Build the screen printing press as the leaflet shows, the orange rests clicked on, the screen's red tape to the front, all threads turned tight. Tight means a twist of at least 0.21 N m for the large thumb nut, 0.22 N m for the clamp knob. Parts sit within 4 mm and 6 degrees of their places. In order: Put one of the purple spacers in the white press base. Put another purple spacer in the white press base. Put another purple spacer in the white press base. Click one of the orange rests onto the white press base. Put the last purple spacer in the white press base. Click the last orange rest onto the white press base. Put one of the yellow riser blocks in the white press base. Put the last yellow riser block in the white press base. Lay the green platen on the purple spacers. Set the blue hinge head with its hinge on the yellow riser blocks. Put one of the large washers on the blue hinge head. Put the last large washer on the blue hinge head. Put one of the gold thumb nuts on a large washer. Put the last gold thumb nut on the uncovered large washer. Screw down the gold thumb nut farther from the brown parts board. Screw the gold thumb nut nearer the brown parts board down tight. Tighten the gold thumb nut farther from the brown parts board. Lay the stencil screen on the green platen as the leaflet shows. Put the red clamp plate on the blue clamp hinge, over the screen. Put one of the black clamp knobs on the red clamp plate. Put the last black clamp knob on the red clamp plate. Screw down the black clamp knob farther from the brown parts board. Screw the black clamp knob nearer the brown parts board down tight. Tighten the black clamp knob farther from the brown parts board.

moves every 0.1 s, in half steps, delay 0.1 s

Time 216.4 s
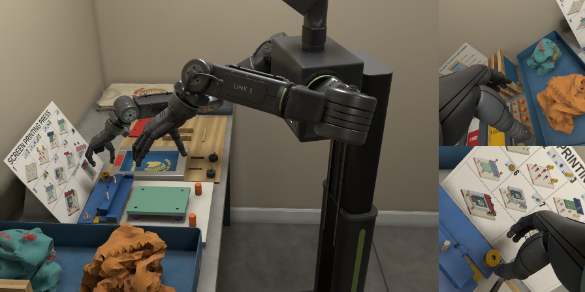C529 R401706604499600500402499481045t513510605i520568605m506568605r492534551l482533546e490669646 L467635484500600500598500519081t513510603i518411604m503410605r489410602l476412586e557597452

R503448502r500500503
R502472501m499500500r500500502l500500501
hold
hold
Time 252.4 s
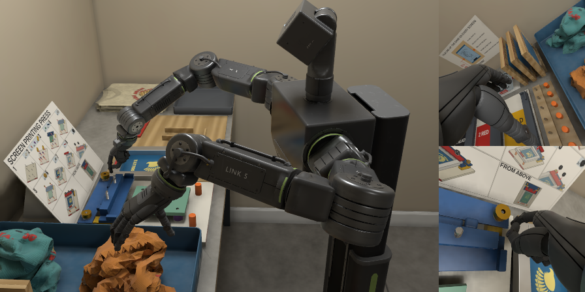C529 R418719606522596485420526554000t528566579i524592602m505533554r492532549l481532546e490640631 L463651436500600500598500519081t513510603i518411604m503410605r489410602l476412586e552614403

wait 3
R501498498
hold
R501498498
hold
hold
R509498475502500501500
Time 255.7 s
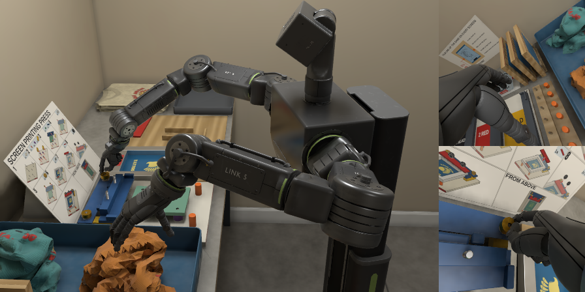C529 R414719604521597486420525554000t528566579i526598600m505533554r492532549l481532546e487641628 L463651436500600500598500519081t513510603i518411604m503410605r489410602l476412586e552614403

R537498464i497496502
R511498450i499498501
R486500448i500498501e471498463
R463500462i501498501e464500456
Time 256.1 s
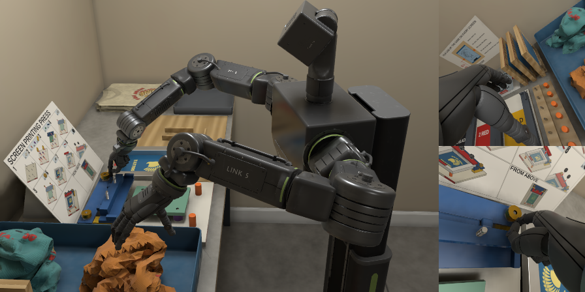C529 R418719598521597486420525555000t528566579i519593602m505533554r492532549l481532546e488641629 L463651436500600500598500519081t513510603i518411604m503410605r489410602l476412586e552614404

R451500483i503498500e466504457
R455498512i503502499
R467498536i503505498
R494500551i503507497
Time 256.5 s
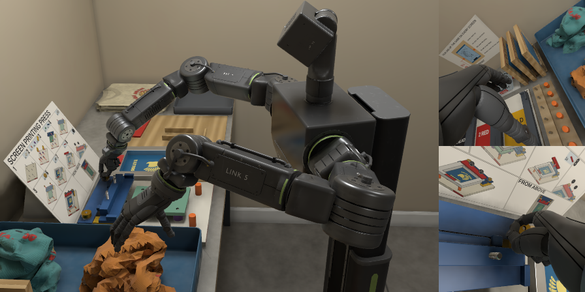C529 R410719596522597486420526554000t528566579i524586604m505533554r492532549l481532546e482642622 L463652435500600500598500519081t513510603i518411604m503410605r489410602l476412586e552614404

R519500555i502506497
R541500543i500505498
R554498520i497501500
R550498489i497496502
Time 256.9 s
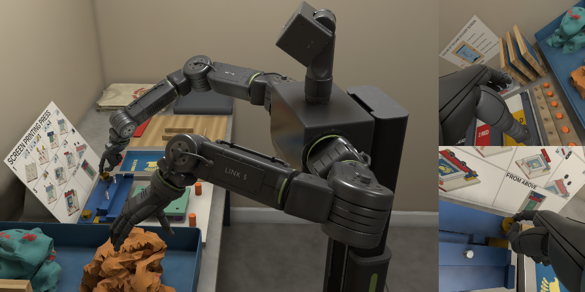C529 R414720604521597486420525554000t528566579i528599599m505533554r492532549l481532546e487641628 L463651436500600500598500519081t513510603i518411604m503410605r489410602l476412586e552614404

R537498464i497494503
R511498450i498493503
R484500447i500497501e470498465
R464500460i501496501e461502456
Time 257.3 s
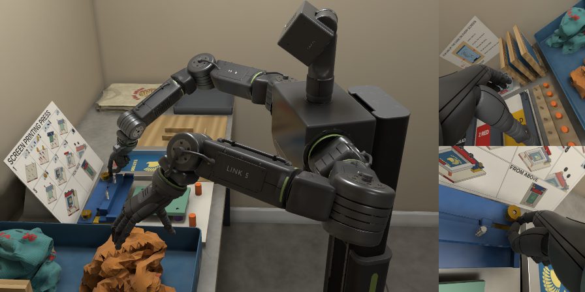C529 R418719599521597486420525555000t528566579i520592602m505533554r492532549l481532546e488641629 L463651436500600500598500519081t513510603i518411604m503410605r489410602l476412586e552614404

R452500482i504499500e466504457
R455500512i503503499e478506472
R467500536i504505499
R494500551i502505499
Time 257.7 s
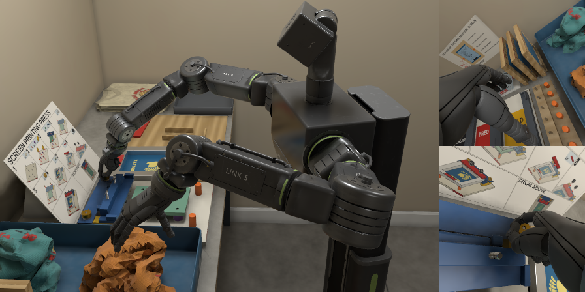C529 R410720596522597486420526554000t528566579i525590602m505533554r492532549l481532546e482642622 L463652435500600500598500519081t513510603i518411604m503410605r489410602l476412586e552614404

R521498553
R544498542i499501500
R557498529i498498501
R548498514i498497502
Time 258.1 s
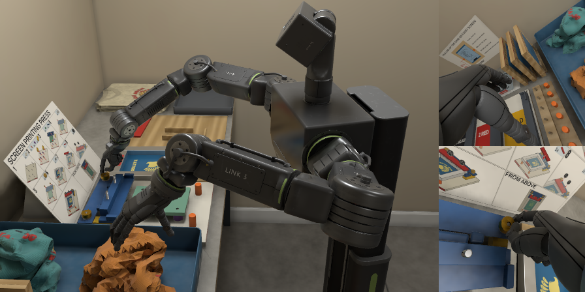C529 R415720604521597486420525554000t528566579i526595601m505533554r492532549l481532546e488641629 L463651436500600500598500519081t513510603i518411604m503410605r489410602l476412586e552614404

Ri498497501
hold
hold
hold
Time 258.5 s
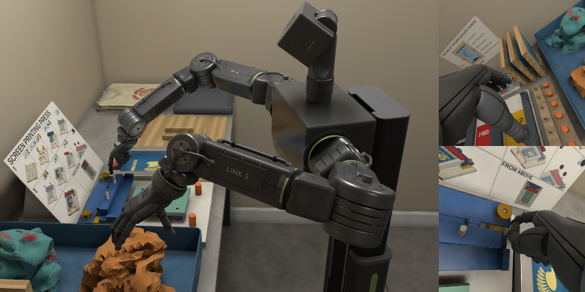C529 R418720605521597486420525554000t528566579i524592602m505533554r492532549l481532546e490641631 L463651436500600500598500519081t513510603i518411604m503410605r489410602l476412586e552614404

hold
R508498479
R508496458
R497498446498500499500
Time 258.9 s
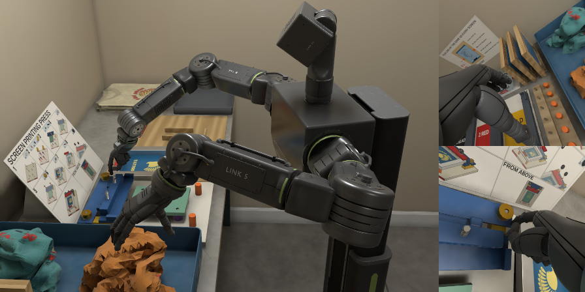C529 R418720603521597486420526554000t528566579i524592602m505533554r492532549l481532546e490641631 L463651436500600500598500519081t513510603i518411604m503410605r489410602l476412586e552614404

R481498448
R463500462e463502458
R452500482i503503499e466502457
R455500512i503504499
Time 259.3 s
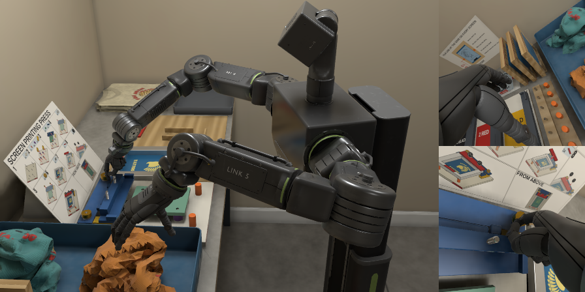C529 R415719595522596485420526554000t528566579i522587604m505533554r492532549l481532546e485641626 L463651436500600500598500519081t513510603i518411604m503410605r489410602l476412586e552614404

R467500536i502505498
R493500552i501505498
R519498552i500504498
R540498537
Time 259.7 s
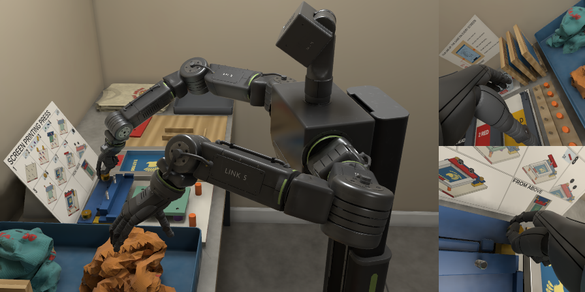C529 R410720600522596485420527554000t528566579i527594601m505533554r492532549l481532546e483642623 L462652436500600500598500519081t513510603i518411604m503410605r489410602l476412586e552614404

R551498516i498500500
R546498487i499500500
R534498465i499497502
R510498452500500500500e484496480
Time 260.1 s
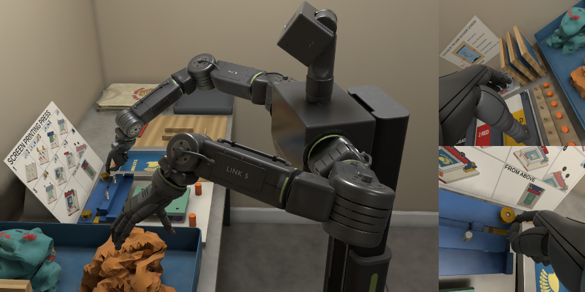C529 R417720603521597485420526554000t528566579i524596600m505533554r492532549l481532546e488641630 L463651436500600500598500519081t513510603i518411604m503410605r489410602l476412586e552614404

R486498448e470496465
R464498460i502497501
R451500481i505500500
R453500510i504504498
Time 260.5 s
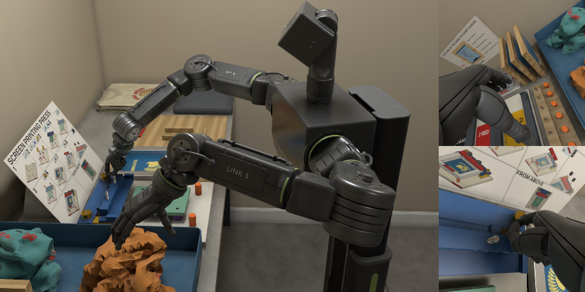C529 R414720595522597485420526554000t528566579i522587604m505533554r492532549l481532546e484641624 L463651436500600500598500519081t513510603i518411604m503410605r489410602l476412586e552614404

R467500536i504506498
R494500551i502505498
R521498553i500503499
R544498542i499501499
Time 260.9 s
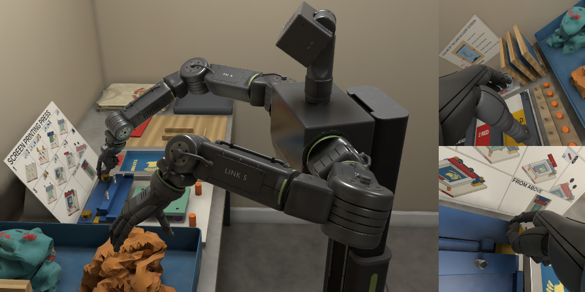C529 R410720601522596485420526554000t528566579i528595601m505533554r492532549l481532546e485642625 L463651436500600500598500519081t513510603i518411604m503410605r489410602l476412586e552614404

R557498529i499499501
R545498515i498497501
R526498504i498497501
hold
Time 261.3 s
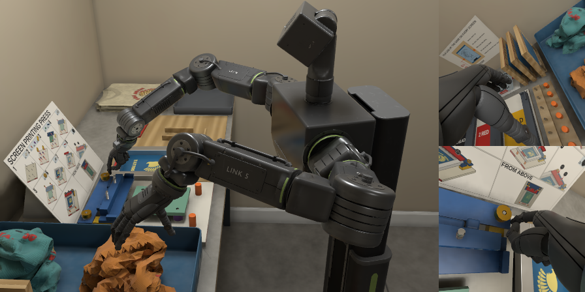C529 R418720605521597485420526554000t528566579i525593601m505533554r492532549l481532546e490642631 L463651436500600500598500519081t513510603i518411604m503410605r489410602l476412586e552614404

hold
hold
hold
R507498478e489494491
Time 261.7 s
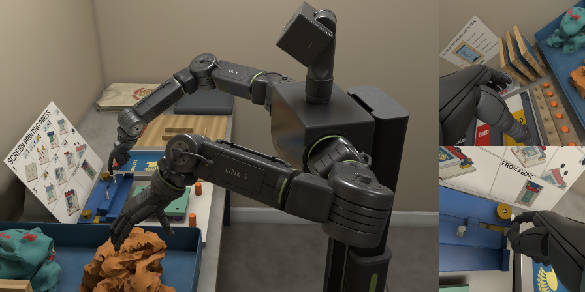C529 R418720605522597485420526554000t528566579i525592602m505533554r492532549l481532546e490642631 L463651436500600500598500519081t513510603i518411604m503410605r489410602l476412586e552614404

R508498458e484494480
R498498444e475496472
R485498445e469500463
R466496460502498501500e466500457
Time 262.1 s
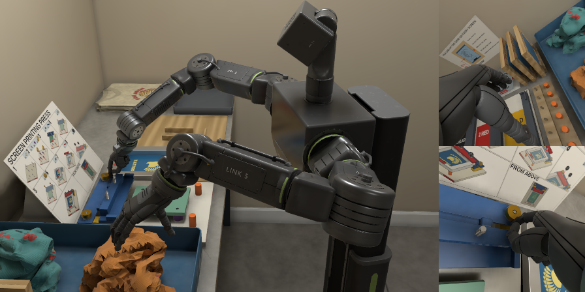C529 R418720598522597485420526554000t528566579i522590603m505533554r492532549l481532546e487641628 L463651436500600500598500519081t513510603i518411604m503410605r489410602l476412586e552614404

R455498478
R454498506i503505499
R463500529i502506498
R487500546
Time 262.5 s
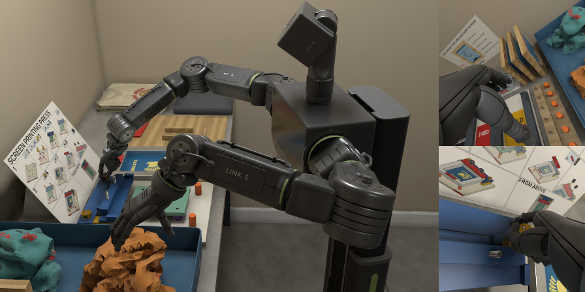C529 R411720596522597486420526554000t528566579i525592602m505533554r492532549l481532546e483641623 L463652435500600500598500519081t513510603i518411604m503410605r489410602l476412586e552614404

R510498551i499501499
R533496542
R546498525i498498501
R549498498
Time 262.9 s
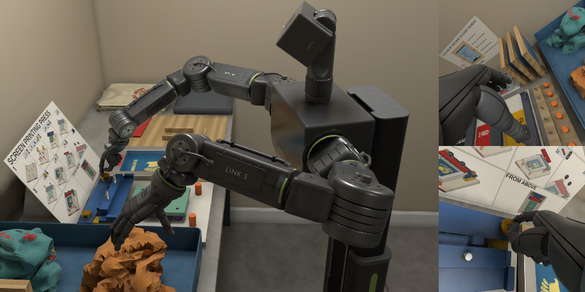C529 R413720604521597486420525554000t528566579i524595601m505533554r492532549l481532546e487642628 L463651436500600500598500519081t513510603i518411604m503410605r489410602l476412586e552614404

R541498476i499497501
R522498457i500497501
R501498451
R477498454e467500462
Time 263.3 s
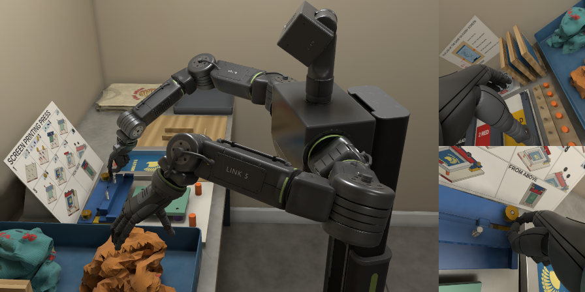C529 R418720600521597486420525554000t528566579i521592602m505533554r492532549l481532546e488641630 L463651436500600500598500519081t513510603i518411604m503410605r489410602l476412586e552614404

R460500465i503500500e466500457
R453500492i503503499e471506460
R457500515i504505499e481506474
R475500539
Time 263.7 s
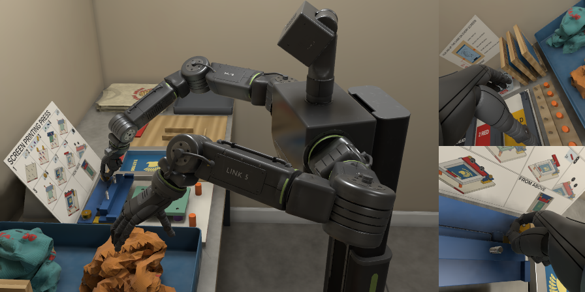C529 R411720595522597486420526554000t528566579i524588603m505533554r492532549l481532546e483642622 L463652435500600500598500519081t513510603i518411604m503410605r489410602l476412586e552614404

R496498552i502505498
R521498549i500503499
R539496539i500503499
R544492528i498500500
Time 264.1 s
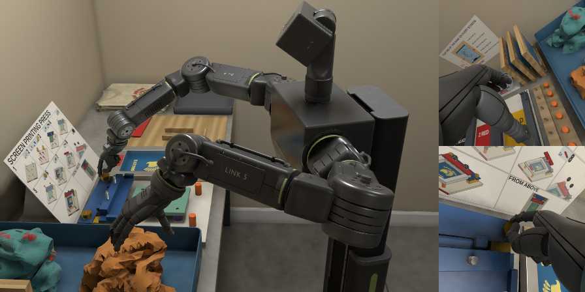C529 R412720603521597486420525554000t528566579i528597600m505533554r492532549l481532546e486642627 L463651436500600500598500519081t513510603i518411604m503410605r489410602l476412586e552614403

R538486519i498497501
R526472512i498499500
R517458506i497498501
R509448501i498498501
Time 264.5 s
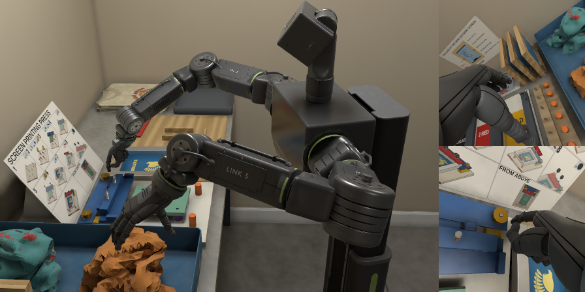C529 R417716606521597486420525554000t528566579i525594601m505533554r492532549l481532546e491640632 L463651436500600500598500519081t513510603i518411604m503410605r489410602l476412586e552614404

R506446502
R504460500
hold
hold
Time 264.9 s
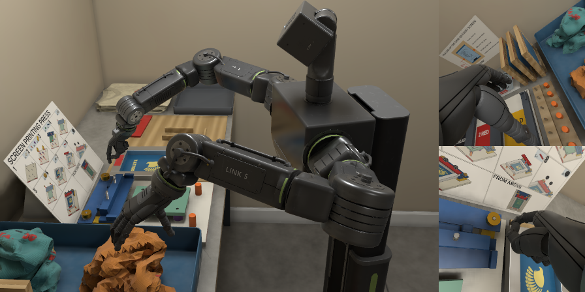C529 R418709606521597486420525554000t528566579i524593602m505533554r492532549l481532546e492638633 L463651436500600500598500519081t513510603i518411604m503410605r489410602l476412586e552614404

hold
hold
Rt500498502m500500501
Rt499487513i499499501m500499511
Rt494460526i497498502m500508533r500500502
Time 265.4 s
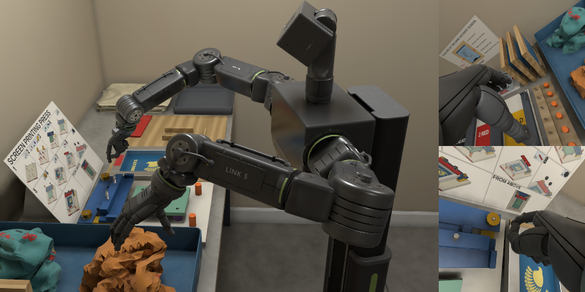C529 R418709606521597486420525554000t528564580i524592602m505533554r492532549l481532546e492638633 L463651436500600500598500519081t513510603i518411604m503410605r489410602l476412586e552614404

Rt490438523i496497502m500535547r500501504l501501502
Rt488440511m502555538r500502505l501501503
Rt490460499m502542517r500501504l501501503
Rt494481496m499527502r500500502l500500501
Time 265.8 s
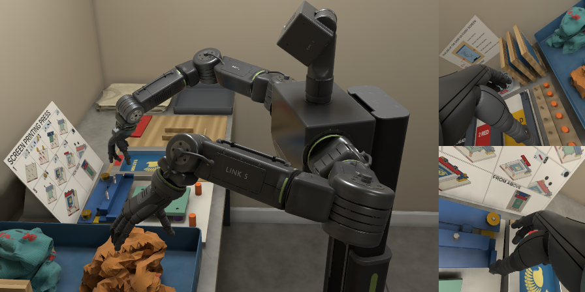C529 R418709606521597486420525554075t516497605i520590604m506579606r492533554l482533549e492638633 L463651436500600500598500519081t513510603i518411604m503410605r489410602l476412586e552614404

Rt497492498r500500501l500500501
hold
hold
hold
R489504498498474506500t500509501i500492501m500495500e498500499
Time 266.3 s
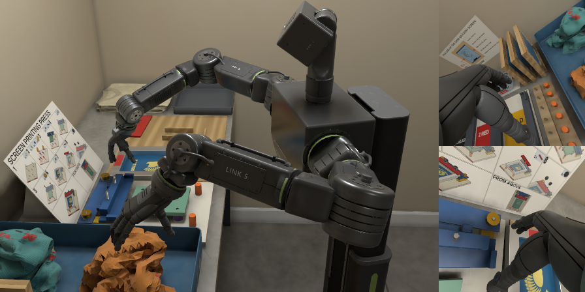C529 R418709606521597486420525554080t513489603i520590604m505590605r492533555l482532550e492638633 L463651436500600500598500519081t513510603i518411604m503410605r489410602l476412586e552614404

R477508495497444512500e503502502
R468512494498420518500t500508501i500493501m500495500
R465514492499408521500t500506500i500494500m500495500
R462514492498404522500t500506500i500495500m500495500
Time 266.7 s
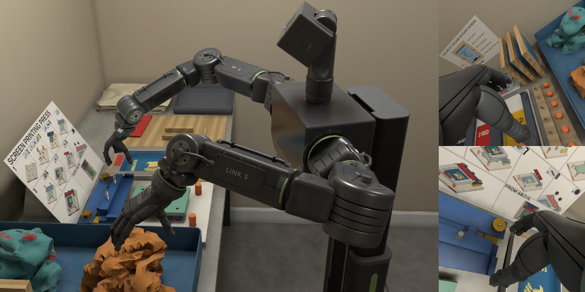C529 R413711605519598492405520524071t513499604i520581605m505584605r492533555l482532550e493639634 L463651436500600500598500519081t513510603i518411604m503410605r489410602l476412586e552615404

R462516492498402522500t500505500i500495500m500495500
R461516494497402524500t500506500i500495500m500495500
R461516494497404524500t500506500i500495500m500495500
R467514496498418522500t500505500i500495500m500495500
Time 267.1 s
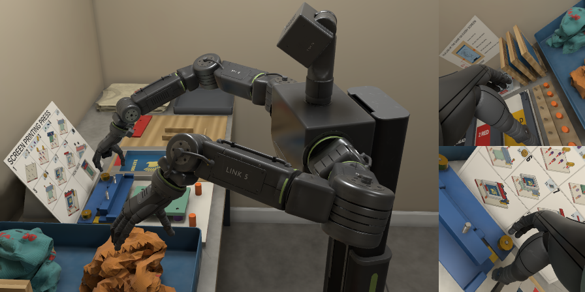C529 R406714604510600499406509467057t513506604i520574605m505578605r492533555l482532550e491646632 L463651436500600500598500519081t513510603i518411604m503410605r489410602l476412586e552615404

R474512496498434518500t500505500i500495500m500495500
R485520498499458513500t500504500i500495500m500495500
R495528497t500504500i500495500m500495500
R501530498t500504500i500495500m500495500e489516484
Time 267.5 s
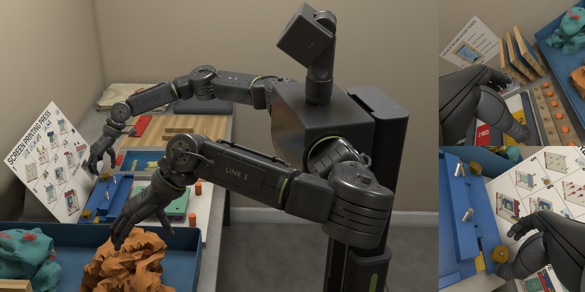C529 R401717604501600500424500435045t513511604i520567605m505572605r492533555l482532550e488653628 L463651436500600500598500519081t513510603i518411604m503410605r489410602l476412586e552615404

R503526499t500504500i500495500m500495500
R503520499500500500500t500504500i500495500m500495500
R503514499t500504500i500495500m500495500
Rt500504500i500495500m500495500
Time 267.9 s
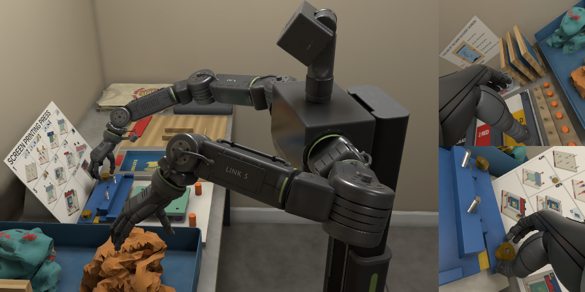C529 R401721604500600499425500434036t513515604i520562605m505566605r492533555l482532550e487654627 L463651436500600500598500519081t513510603i518411604m503410605r489410602l476412586e552614404

Rt500504500i500495500m500495500
Rt500504500i500495500m500495500
Rt500499500i500495500m500495500
Ri500499500m500495500
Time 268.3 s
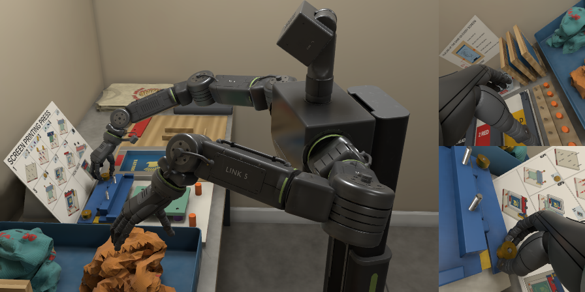C529 R401722604500600499425500434026t513519605i520556605m505560605r492533555l482532550e487654627 L463651436500600500598500519081t513510603i518411604m503410605r489410602l476412586e552614404

Rm500495500
Rm500495500
Rt500505499i500496499m500498499
Rt501514497i499492498m500495497r500501498l500501499
R503498502500506500500t502522494i498489496m500491495r500500497l501500498
R503498502503534499500t501515497i499492498m500492497l501500498
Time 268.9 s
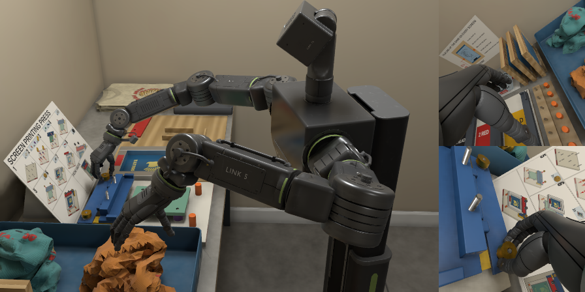C529 R401722604500600499424500435022t513520604i520554605m505555605r492534554l482533549e487654627 L463651436500600500598500519081t513510603i518411604m503410605r489410602l476412586e552614404

R503498502503566499500r500500498l501500498
R503498502501586498500t501516496i499491497m500491497r500500498l501500498
R506498502500590500500t501518495i498489497m500490496r500500498l500500498
R506500502499592502500t501520494i497488496m499488495r500500498l500500498
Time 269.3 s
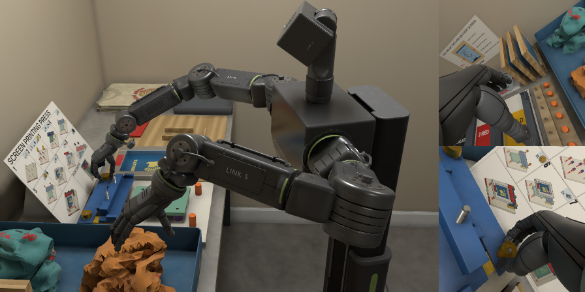C529 R401722604502600501404502473021t513521604i521554605m506556605r492533551l483533546e488647629 L463651436500600500598500519081t513510603i518411604m503410605r489410602l476412586e552614404

R504498500499596502500r500500498l500500498
R504498500501602503500t503519494r500500498
R503498502501604503500r500501498l500501499
R503498502503606502500
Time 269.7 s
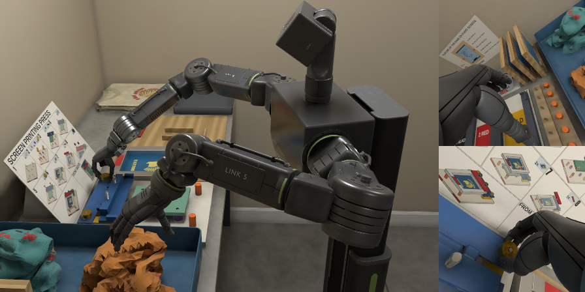C529 R401722604501600499403501523021t512522604i520555606m505556605r492533549l482533544e487644627 L463651436500600500598500519081t513510603i518411604m503410605r489410602l476412586e552614404

R506498502502606501500
R506498502503606499500e451510424
R506498502503606499500r499501499l500501499
R506498502503606499500e451518402
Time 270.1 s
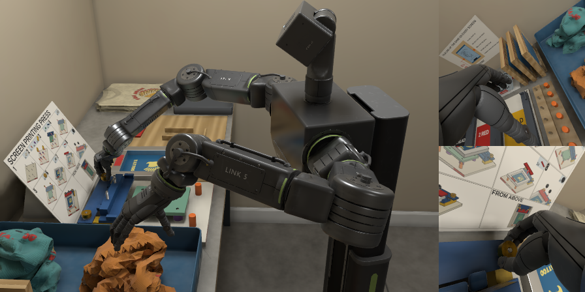C529 R401722604500600500441500581021t513521604i520554605m505555605r492535548l482534544e478646615 L463651436500600500598500519081t513510603i518411604m503410605r489410602l476412586e552614403

R507500500501604498500e456518391
R508498498501580498500
R507496497500548500500
hold
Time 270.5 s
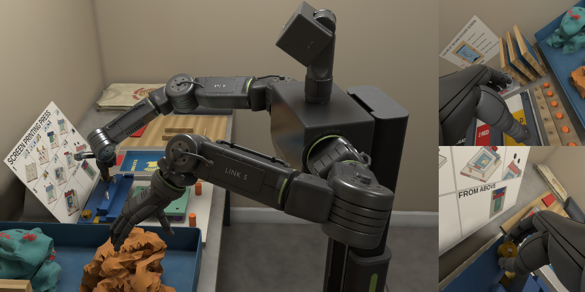C529 R401722604500600500486500599021t511521604i520554605m505556605r491535547l482535543e473649602 L462652436500600500598500519081t513510603i518411604m503410605r489410602l476412586e552614404

R508498498
hold
hold
R506496499500500500500
hold
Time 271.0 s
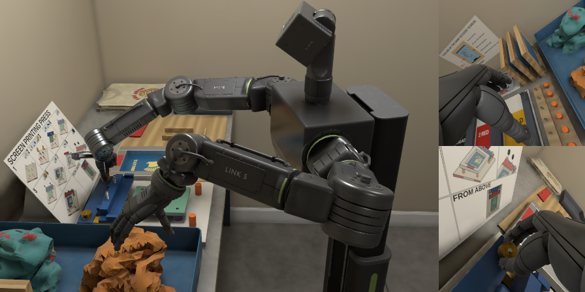C529 R401722604500600500489500599021t511521604i520554605m505556605r491535547l482535543e472649601 L463651436500600500598500519081t513510603i518411604m503410605r489410602l476412586e553614403

Rt506520494r500501499
hold
R504498500500500500500
hold
hold
hold
R504498500500500500500
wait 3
Rt507520494m500489496
R504498500500498500500t504510497i499494498m500494498
R507498497499494497500t499500500i500499500m500499500
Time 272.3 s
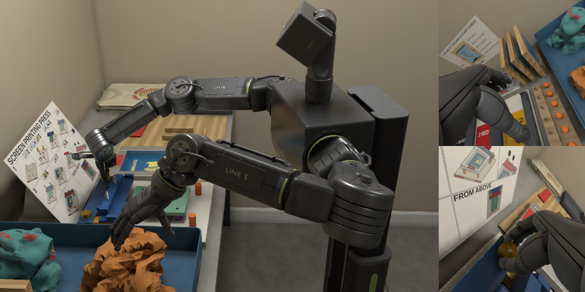C529 R401722604499600500487500599021t512521604i520553605m505556605r491536547l482535543e472649601 L463651436500600500598500519081t513510603i518411604m503410605r489410602l476412586e552614403

R508498495500490496500t499499500i500501500m500501500
R507498497499486497500t499499500i500501500m500501500
R507498497501482498500t500498500i499501500m500501500
R506498499500480500500t500497500i499502500m500502500
